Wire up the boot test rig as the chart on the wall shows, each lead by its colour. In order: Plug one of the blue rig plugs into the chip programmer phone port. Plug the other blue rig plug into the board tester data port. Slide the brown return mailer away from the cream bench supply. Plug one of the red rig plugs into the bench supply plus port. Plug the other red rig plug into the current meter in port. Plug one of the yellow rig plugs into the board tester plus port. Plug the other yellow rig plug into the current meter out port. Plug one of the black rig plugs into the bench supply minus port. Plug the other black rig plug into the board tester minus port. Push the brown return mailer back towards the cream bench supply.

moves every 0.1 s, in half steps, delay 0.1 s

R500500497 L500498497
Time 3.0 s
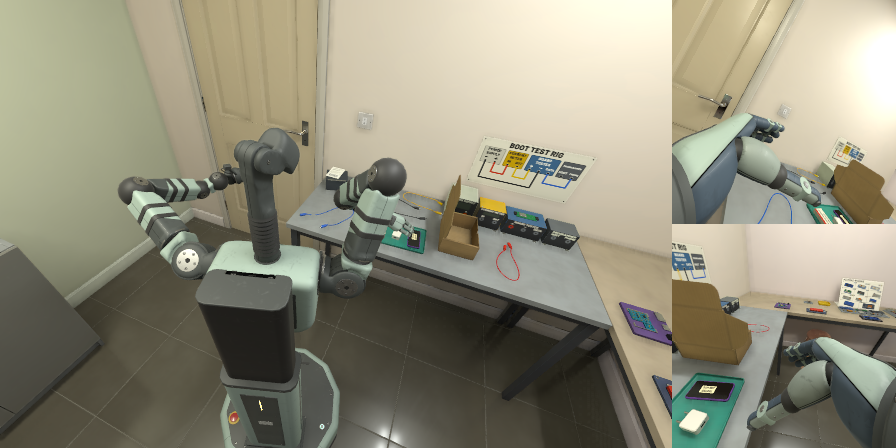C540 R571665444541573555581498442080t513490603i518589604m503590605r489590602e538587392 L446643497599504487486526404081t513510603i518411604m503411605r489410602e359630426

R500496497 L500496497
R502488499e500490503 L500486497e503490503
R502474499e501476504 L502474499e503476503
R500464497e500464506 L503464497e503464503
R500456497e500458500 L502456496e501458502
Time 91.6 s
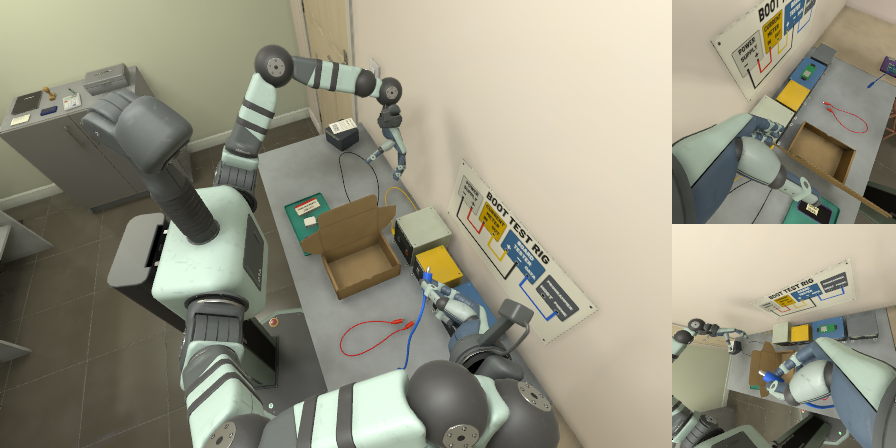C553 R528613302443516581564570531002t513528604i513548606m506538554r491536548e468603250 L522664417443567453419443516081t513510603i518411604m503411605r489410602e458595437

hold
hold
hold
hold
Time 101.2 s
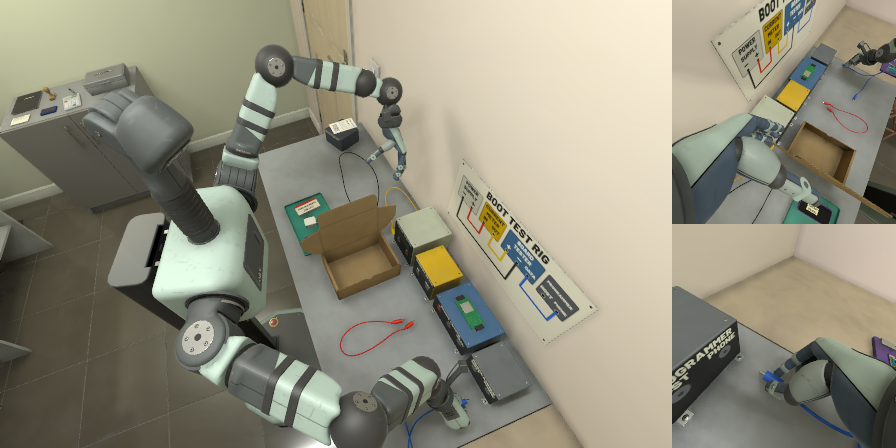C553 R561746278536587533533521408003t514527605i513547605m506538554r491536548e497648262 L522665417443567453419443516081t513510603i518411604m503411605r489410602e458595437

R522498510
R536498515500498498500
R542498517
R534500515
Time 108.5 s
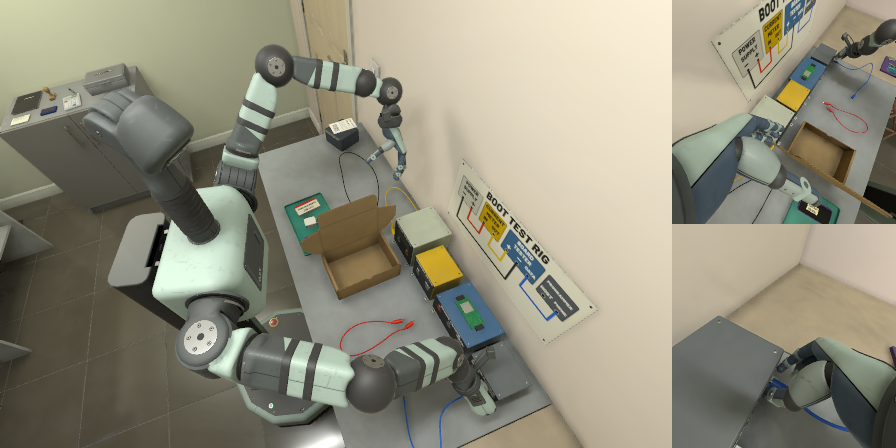C553 R578745284539587530530519406016t512518605i513557606m505536562r491533555e502654277 L522665417443567453419443516081t513510603i518411604m503411605r489410602e458595437

hold
R496500500t502500500
R492500502502498498500t502501500
R484500500
R476496496500498496500t500502500
R470492490500498496500
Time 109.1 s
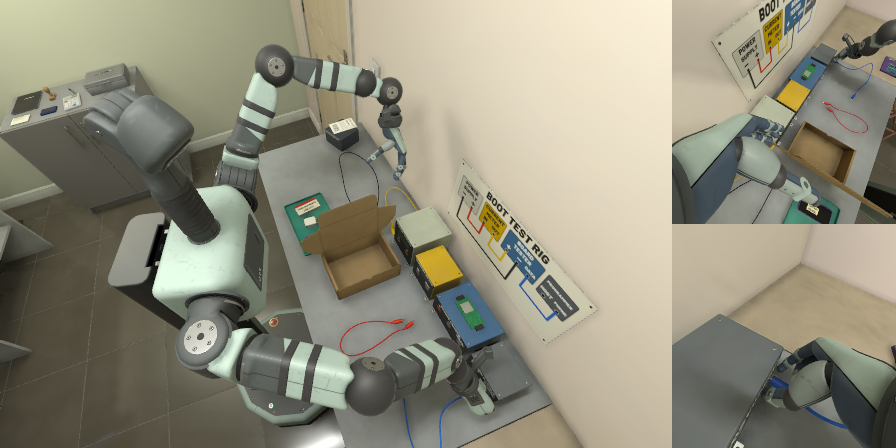C553 R576745284539586531531520407015t513519605i513557606m505536562r491533555e502653274 L522665417443567453419443516081t513510603i518411604m503411605r489410602e458595437

R468490489502498496500t499502500
R470490490502498496500
R478494494
R486496496
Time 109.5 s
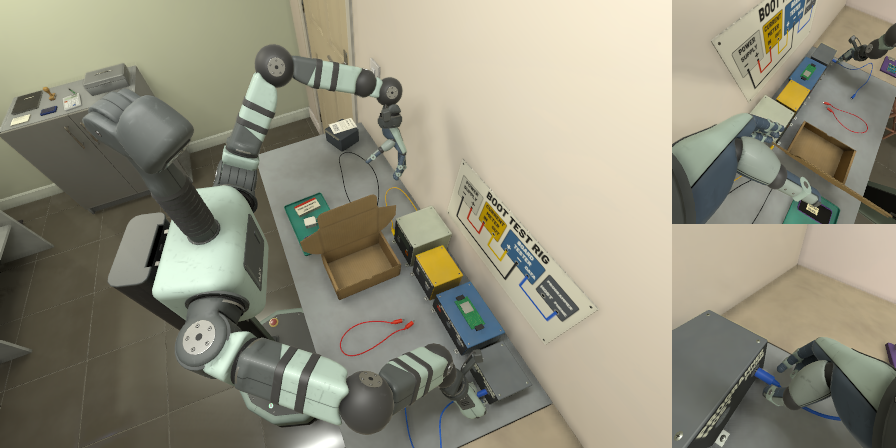C553 R570743282542585533533520408013t513521605i513557606m505536562r491533555e500649268 L522665417443567453419443516081t513510603i518411604m503411605r489410602e458595437

R494498500500498500500
hold
hold
hold
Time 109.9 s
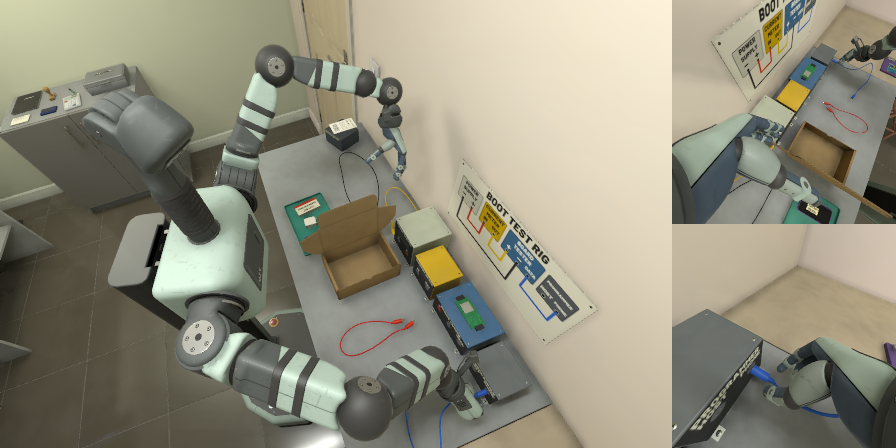C553 R570743282541585533534520408013t513521605i513557606m505536562r491533555e499649268 L522665417443567453419443516081t513510603i518411604m503411605r489410602e458595437

hold
R502500500500500498500
R508502502502502496500
R514506504502502492500
R518510506504502490500
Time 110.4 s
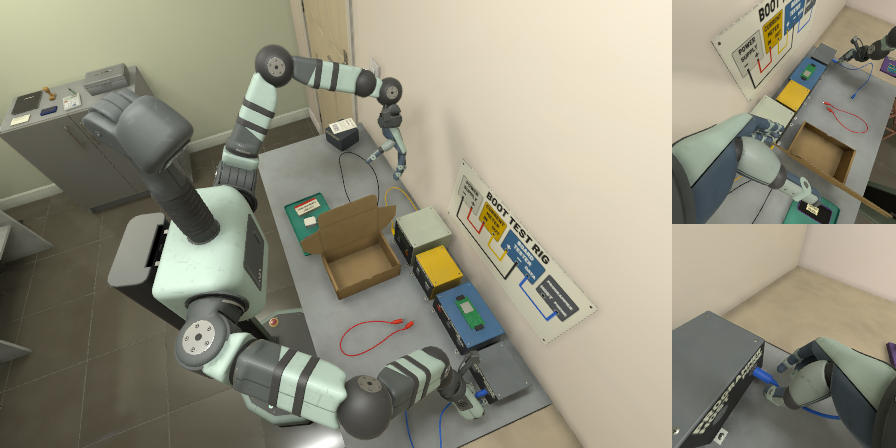C553 R572744283544583533533519408013t513521605i513557606m505536562r491533555e500650268 L522665417443567453419443516081t513510603i518411604m503411605r489410602e458595437

R514512504
R510510502502500494500
R502510500
R500506500
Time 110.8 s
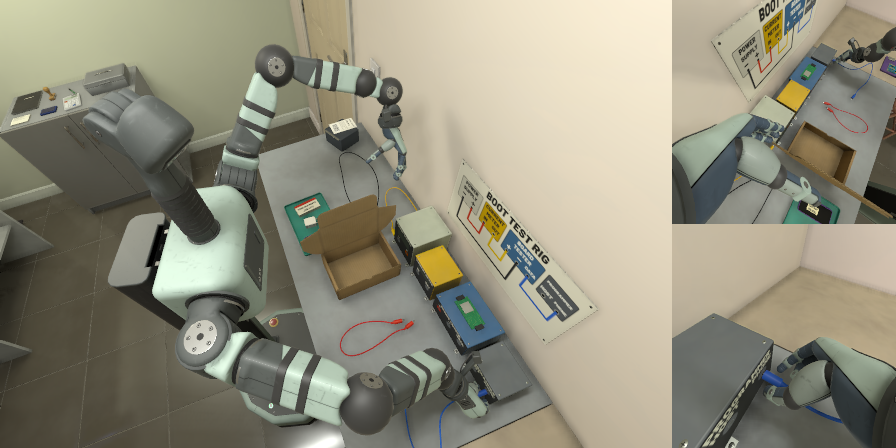C553 R574746283548581535534520408013t513521605i513557606m505536562r491533555e500653270 L522665417443567453419443516081t513510603i518411604m503411605r489410602e458595437

R498502500
hold
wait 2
Rt500504500i500496500
Rt500505500i500494500
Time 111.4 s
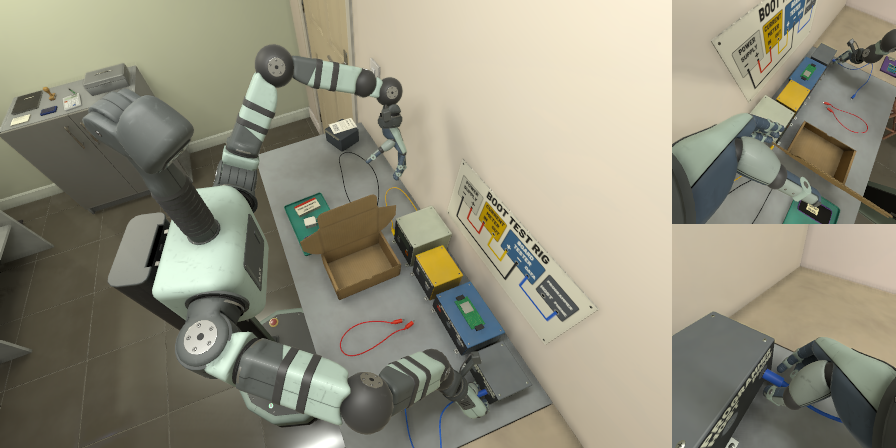C553 R574747284548581535534519408012t513522605i513557606m505536562r491533555e500654270 L522665417443567453419443516081t513510603i518411604m503411605r489410602e458595437

Rt500505500
Rt500505500i500494500
Rt500505500i501494500
Rt500505500i501494500
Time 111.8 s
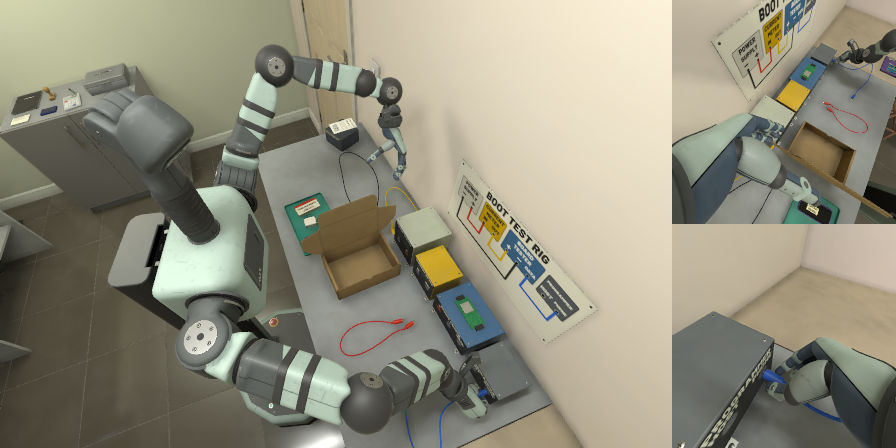C553 R574747284548581535534519408003t513527605i513550606m505536562r491533555e500654270 L522665417443567453419443516081t513510603i518411604m503411605r489410602e458595437

Rt500502499i501496499
Rt500507498i501493497m500500498r500501499
Rt501509497i501491496m500500497r500500497
Rt501510497i501491497
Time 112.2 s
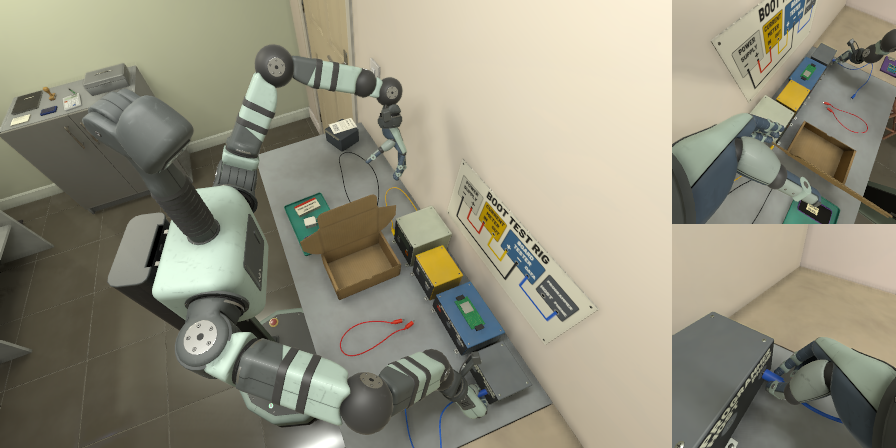C553 R574747283548581535534519408002t513528605i513549605m505536561r491534554e500654270 L522665417443567453419443516081t513510603i518411604m503411605r489410602e458595437

Rm500500497r500500498
Rm500500497r500500498
Ri502490497r500500498
hold
Rm500500497r500501498
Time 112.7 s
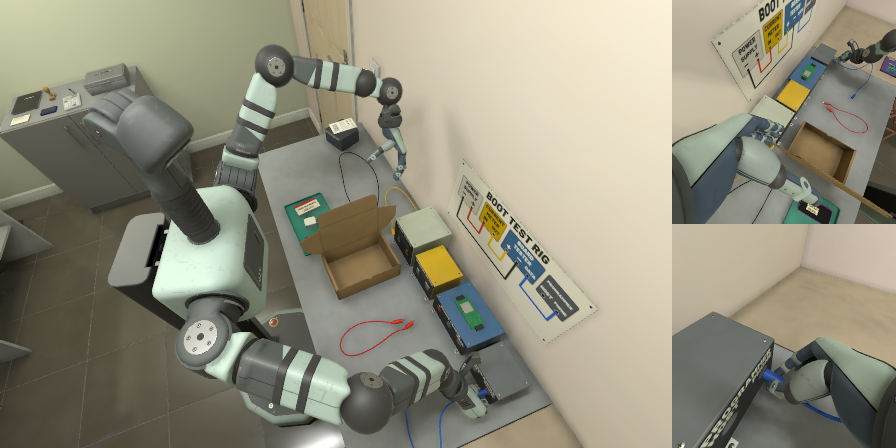C553 R574747284548581535534519408002t513528605i514549606m505537557r491534551e500654270 L522665417443567453419443516081t513510603i518411604m503411605r489410602e458595437

R498498500498500504500
R500494502496500512500
R502492502496500514500i501491497m500501498r500501498
hold
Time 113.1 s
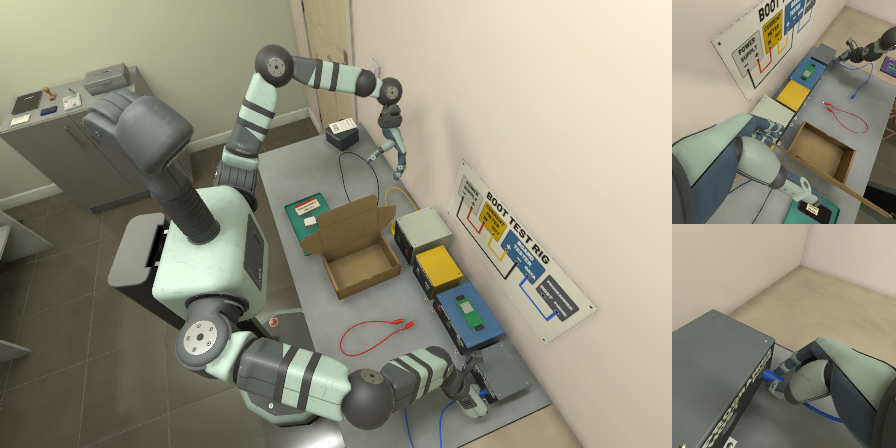C553 R574746283542585533533520408002t513528605i514549606m505537555r491535549e501653272 L522665417443567453419443516081t513510603i518411604m503411605r489410602e458595437

hold
hold
Rt502511497i502488496
R502498504t502518493i503482492
R506500508t503523490i504477489
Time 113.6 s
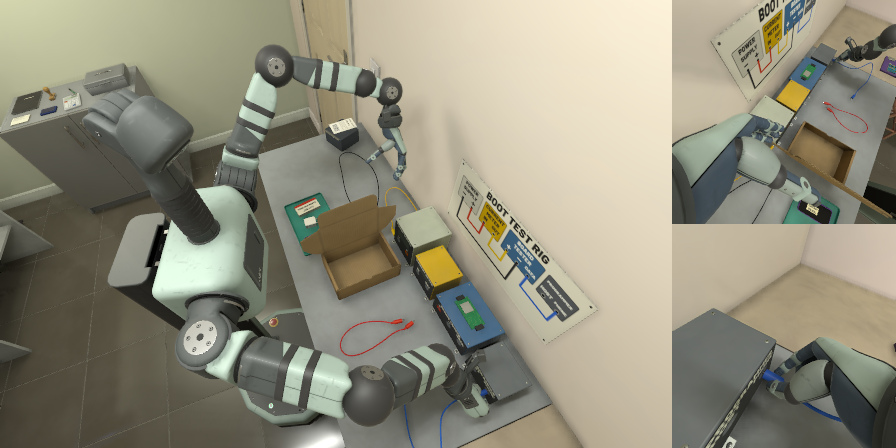C553 R575746284542585533532520407002t513529604i514549606m505538554r491535548e501653273 L522665417443567453419443516081t513510603i518411604m503411605r489410602e458595437

R510498510r500501500
R512498512500498500500t504522491i504476489
R514498514m500500499r500501499
R514498516t506521491i505476489
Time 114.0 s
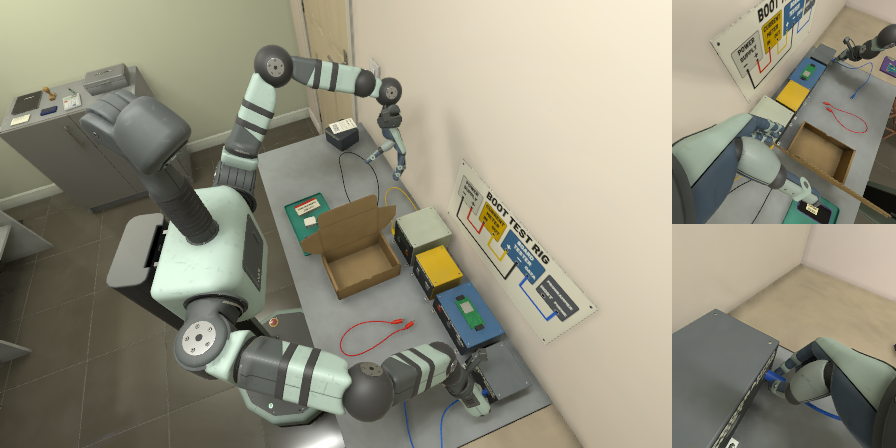C553 R576746284541585532532519407001t511530604i513549606m505538553r491536547e502654275 L521664417443567453419443516081t513510603i518411604m503411605r489410602e458596437

R512498516
hold
hold
hold
R512498516
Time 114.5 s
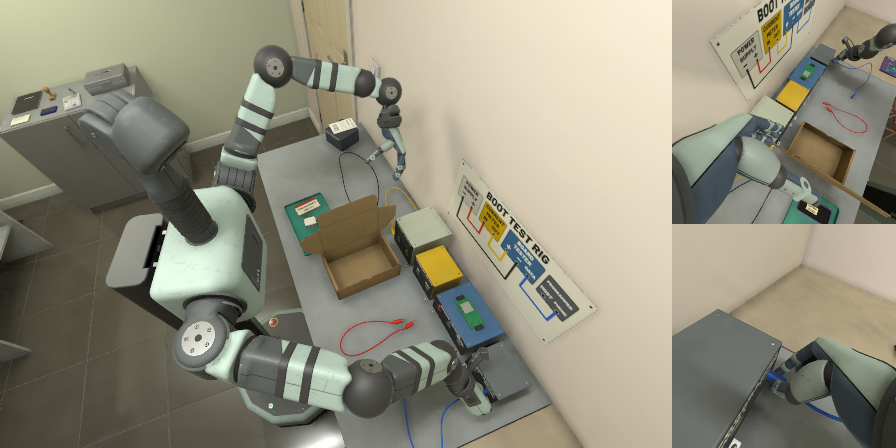C553 R576746284541586532532519407001t510531604i513550606m505538553r491537547e502655276 L521664417443568453419443516081t513510603i518411604m503411605r489410602e458596437

R516496518
R516496520
R514496518t506521491
hold
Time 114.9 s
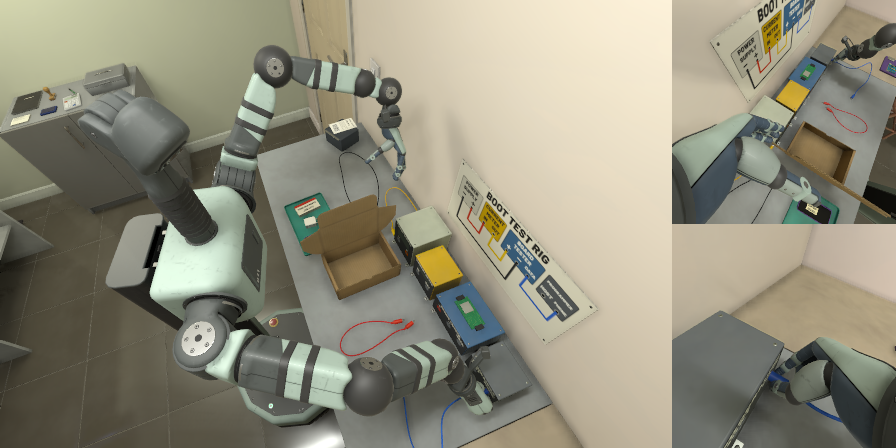C553 R577746285540586531532519407000t509531603i513550606m505538553r491537547e502655277 L521664417443568453419443516081t513510603i518411604m503411605r489410602e458596437

hold
R496498506t506516494i504479491
R484500496t506513496i503481493
R484500494t505511497i503483494
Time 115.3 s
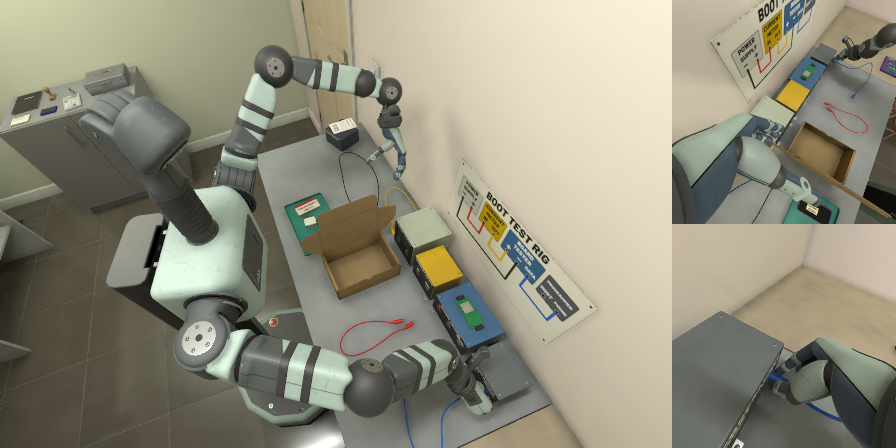C553 R576746285541585532533519408001t510531604i513550606m505538553r491537547e502654275 L522665417443567453419443516081t513510603i518411604m503411605r489410602e458596437

Rt504510497i503485495
Rt502510497i502487495
Ri502488496
Rt500509497
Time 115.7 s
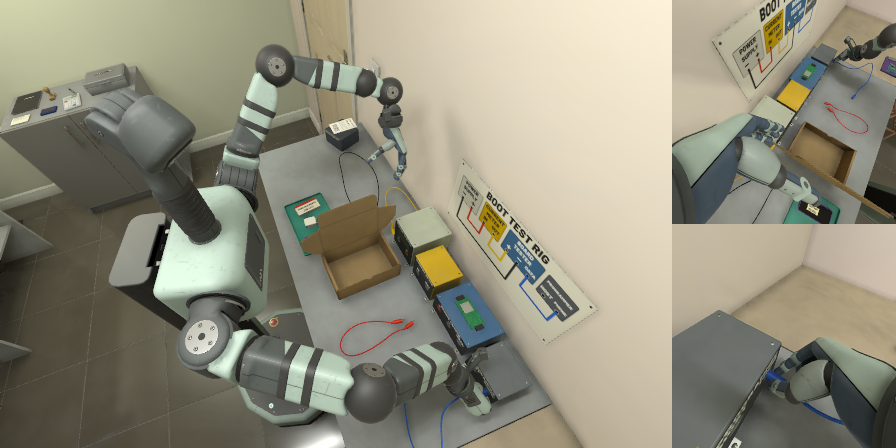C553 R576746284541585533533519408001t512530604i513550606m505538553r491537547e501653274 L522665417443567453419443516081t513510603i518411604m503411605r489410602e458595437

hold
R496498500500500500500t500508497i501489496
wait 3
Rt500508498i501491497
Rt500503499i501496499
